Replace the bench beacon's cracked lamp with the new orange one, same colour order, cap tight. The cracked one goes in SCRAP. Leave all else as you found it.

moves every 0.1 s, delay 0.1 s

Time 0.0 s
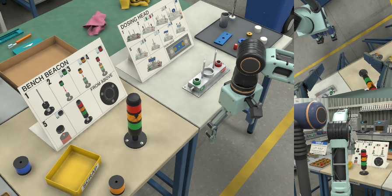C544 R562689410500600500414500450138e644641388

hold
B501501500
B503504500
B506509500
B509513500
B513517500
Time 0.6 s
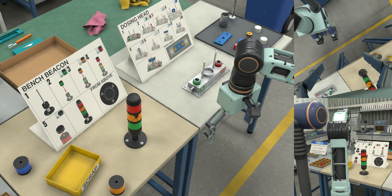C544 R560689410500600500414500450138e642641388

B515521500
B517525500
B520528500
B522531500
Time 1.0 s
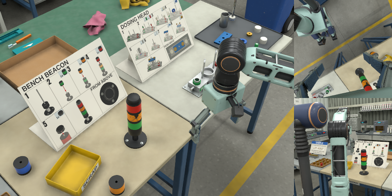C544 R547689411500600500414500450138e627641389

B524533500
B524534500
B525535500
B526537500
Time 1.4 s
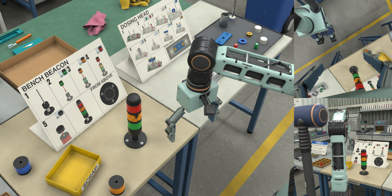C544 R531689413500600500414500450138e613641391

B527538500
B527537500
B526536500
B525535500
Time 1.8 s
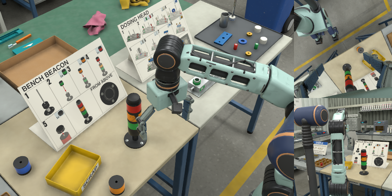C544 R511689414500600500414500450138e593641392

B524534500
B523531500
B521528500
B518526500
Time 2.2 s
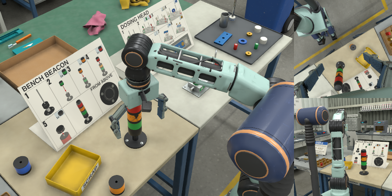C544 R492689416500600500414500450138e575641394

B516523500
B514520500
B511515500
B508511500
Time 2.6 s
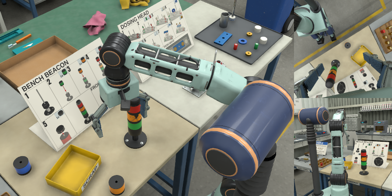C544 R480689417500600500414500450138e562641395

B505507500
hold
hold
hold
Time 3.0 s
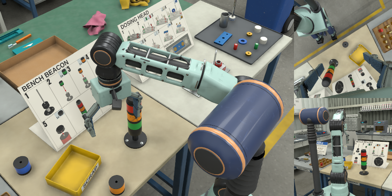C544 R476689417500600500414500450138e558641395

R501501506500510500460
R503502513500522500460
R505503521500535500460
R507503527500546500460
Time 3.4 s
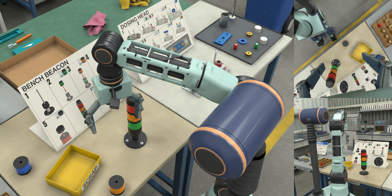C544 R476689420500600500407500464127e558641396

R508504531500551500466
R508504531500552500500
R508504531500553500500
R507504531500553500500
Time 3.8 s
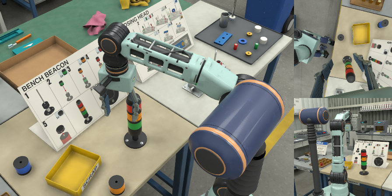C544 R480691434500600500411500546080e557642398

R507504531501552500500
R507504530501551500500
R508504530500552500500
R508504531500552500500
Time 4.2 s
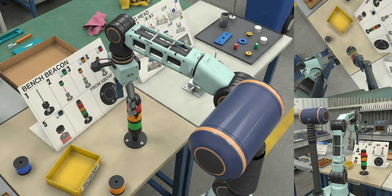C544 R483693448500600500471500596080e554642401

R507504531500552500500
R507504528501549500500
R505503520501534499500
R503501511500518500500
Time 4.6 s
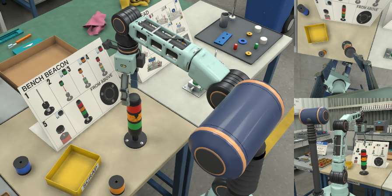C544 R486695461500600500544500590080e551643405

R501501506500511500500
R501502505500509500500e494501497
R501502505500509500500e489501492
R501501505500509500500e485502489
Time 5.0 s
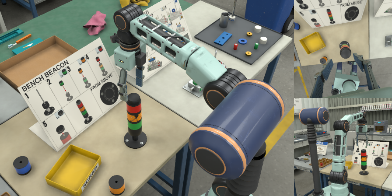C544 R487695463500600499558501582080e550644405

R502500506501509500500e482503488
R502500506501509499500e482504489
R502500506500510499500e481505491
R502502507500510500500e480505491
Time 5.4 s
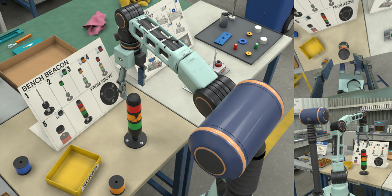C544 R488695466500600500570500572080e540645399

R502506507500511500500e478507489
R501508506500510500500e479508490
R501506504500506500500e487505494
R501503501e497502498
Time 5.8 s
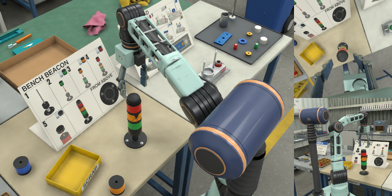C544 R488698468500600500580501560080e532648395

Re500500499
hold
hold
hold
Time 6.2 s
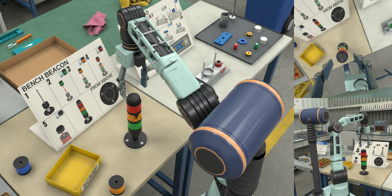C544 R488698468500600500580501560080e532648395

R500506499501500499500
R500512498
R500516496
R500518496e501500492
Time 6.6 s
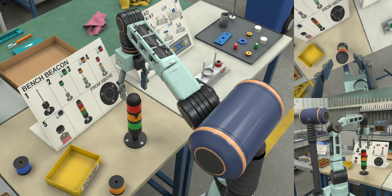C544 R488703468500600500580499560080e533648393

R500515496e497502492
R499510497e496502494
Re497501497
hold
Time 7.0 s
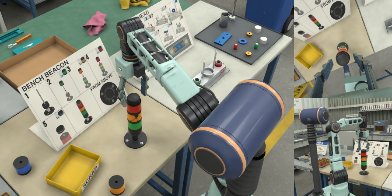C544 R488707466500600501580499560080e532648391

R500500500
hold
R500500500500500500460
R500500500500500500460
R500500500500500500460
R500500500500500500468
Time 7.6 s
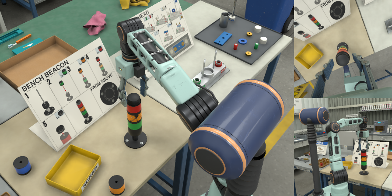C544 R488707467500600501580499560068e532648391

hold
hold
R501500501500497500500
R501500501500478500500
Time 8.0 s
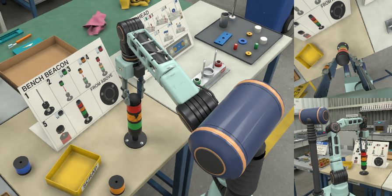C544 R488707466500600500580500560046e532648391

R501500501500458500500
R500500501500449500500
R500499500500447500500
R500499500500447500500
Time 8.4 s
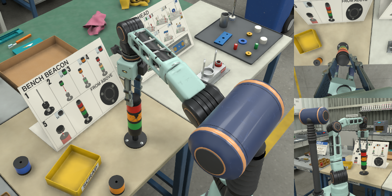C544 R488708466500600501530499596046e538646395

R500499500500448500500
R501499500500448500500
R501499500500448500500
R501499500500447500500
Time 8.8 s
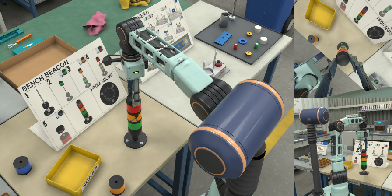C544 R488708467500600501452499588046e543645397

R500499500500447500500
R501499500500448500500e502500502
R501498500500447500500
R501498500500448500500
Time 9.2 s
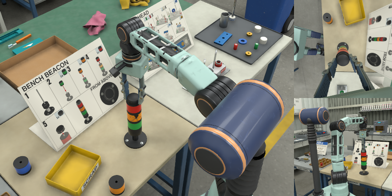C544 R488708467500600501407500536046e544644399

R501498500500447500500
R501498500500447500500
R501498500500447499500
R501498500500447499500
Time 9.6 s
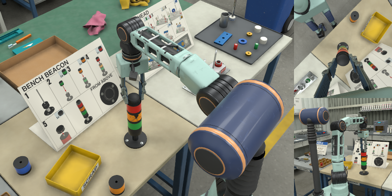C544 R488708467500600501414500449046e546644400

R501498500500448500500
R501498500500448500500
R501498500501447500500
R501498500501447500500
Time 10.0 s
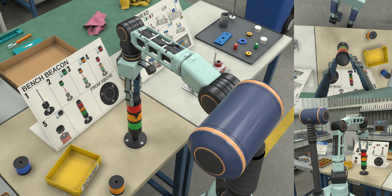C544 R488707467500600500476500403046e548644402

R501498500501447499500
R501497500501447499500e500499499
R501497500501448500500
R501497500500448500500
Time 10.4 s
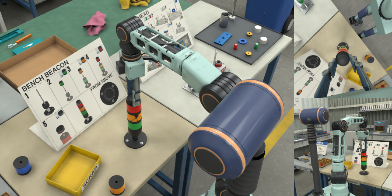C544 R488707467500600500554500416046e548644402

R501497500500447500500
R501497500500447500500
R501497500500447500500
R501497500500447500500
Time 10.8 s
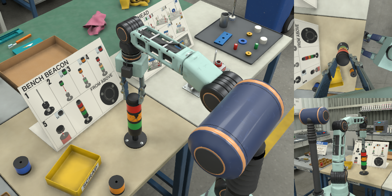C544 R488707466500600500596500471046e548643403

R501497501500452500500
R501497501500468500500
R501497500500485500500
R501497500501493500500
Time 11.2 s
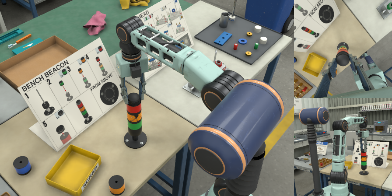C544 R488707466500600500592500539046e549643403

R501497500501495500500
R501497501500495500500
R501497501500495500500
R501497500500495500500
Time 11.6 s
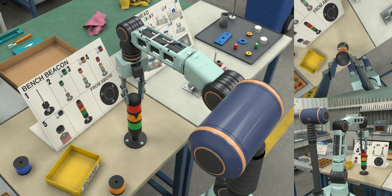C544 R488707466500600500589500546046e549643403

R501497500500495500500
R501497500500494500500
R501497500500495500500
R501497500500495500500
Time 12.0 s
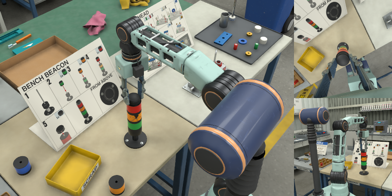C544 R488707466500600500584500554046e549643404

R501497500500495500500
R501497500500495500500
R501498501500495500500e505500506
R501498501500494500500e510500511
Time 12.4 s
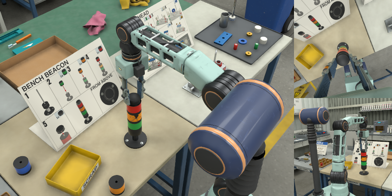C544 R488707466500600500580500559046e550643404

R501497501500494500500e511500511
R501498500500495500500e510501511
R501499500500495500500e510501512
R501497500500495500500e511501513
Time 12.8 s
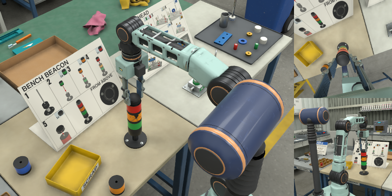C544 R488707466500600500574500567046e555644410

R501497500500496500500e508500509
R501496500e504500504
hold
hold
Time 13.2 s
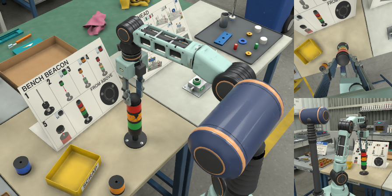C544 R488707466500600500571500570046e557644412

R501500500
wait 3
R500500500
hold
hold
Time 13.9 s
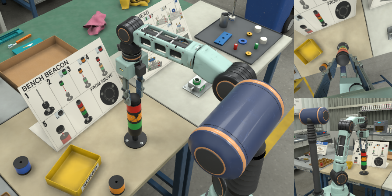C544 R488707466500600500571500570046e557644412

hold
R500500500500500500514
hold
hold
hold
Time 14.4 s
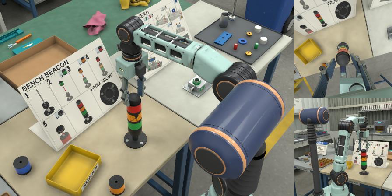C544 R488707467500600500571500570060e557644412

R500500500500501500500
R500499500500516500500
R500497500500537500500
R500497500500550500500
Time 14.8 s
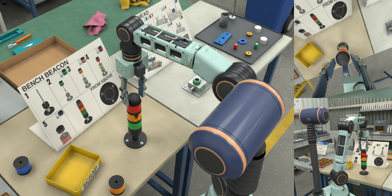C544 R488707467500600500587500549060e557644412

R500499500500553500500
R500500500500552501500
R500500500500552501500
R500500499500553500500
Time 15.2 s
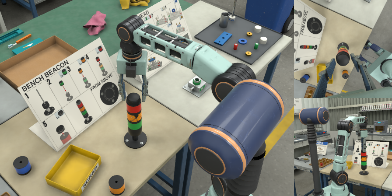C544 R488707467499600501596501471060e556643411

R500500500500552500500
R500500500500552500500
R500500500500553500500
R499500500499553500500
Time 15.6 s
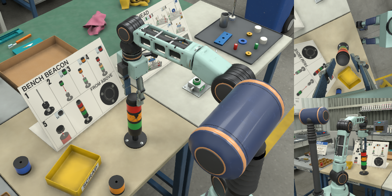C544 R488707466500600501555501416060e556643410

R500500500499553500500
R500501500500553500500
R500500500500552500500
R500500500500552501500
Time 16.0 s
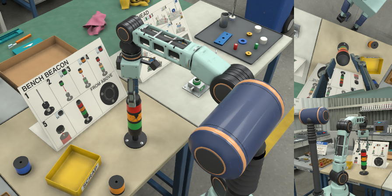C544 R488707466500600500468501405060e555643410

R500500500500553501500
R500500500500552500500
R500500500500553500500
R500501500500552500500
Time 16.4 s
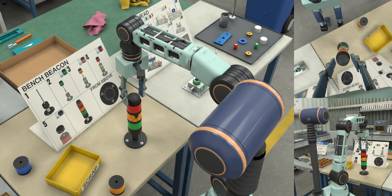C544 R488707467500600501410500457060e555643409

R500500500500553500500
R500500500500552500500
R500500500500552501500
R500500500500553501500
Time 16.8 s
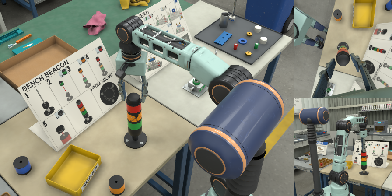C544 R488707466500600501407500536060e554643408

R500500500500552500500
R500501500500552500500
R500501500500552501500
R500500500500552501500
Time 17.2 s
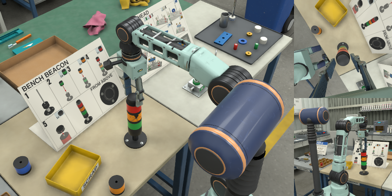C544 R488707467500600501461499592060e554643408

R500500500500552500500
R500500500499553500500
R500500500500552500500
R500500500500538500500
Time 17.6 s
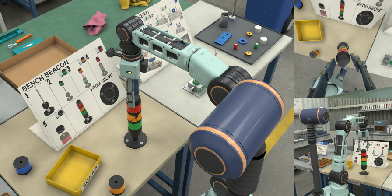C544 R488707467500600501539499592060e553643408

R500500500500519500500
R500500501500508500500
R500501500500505500500
R500502500500505500500e494500494
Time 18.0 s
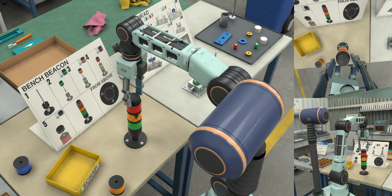C544 R488707467500600500556500583060e553643408

R500501500500505500500e490500489
R499500499500505500500e488500488
R501501500500506500500e487501489
R500500501500506500500e487502488
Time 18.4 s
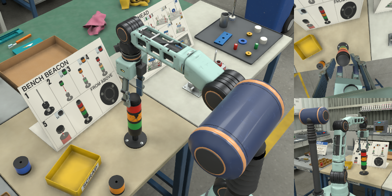C544 R488708467500600500562500578060e549643404

R500499500500506500500e487502488
R500499500500506500500e487502489
R501500501500505500500e488503490
R501500501501505500500e488503491
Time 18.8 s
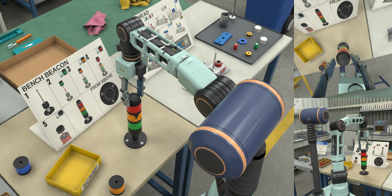C544 R488707467500600500570500572060e543645398

R500500500500506500500e488503491
R500500500500506499500e487503492
R500500501500505499500e488504492
R500500500500505500500e488505492
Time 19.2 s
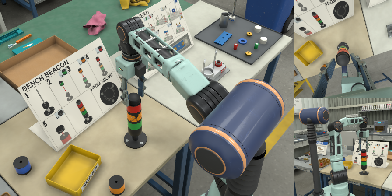C544 R488707467500600500575500566060e539645395

R500500500500506500500e488505492
R500500500500505500500e488505493
R500500500500503500500e492503495
hold
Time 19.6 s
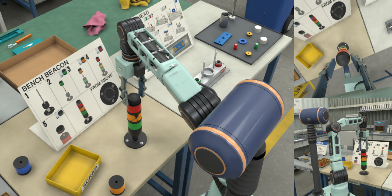C544 R488707467500600501580500560060e534648392

hold
hold
R500500500500500500476
hold
hold
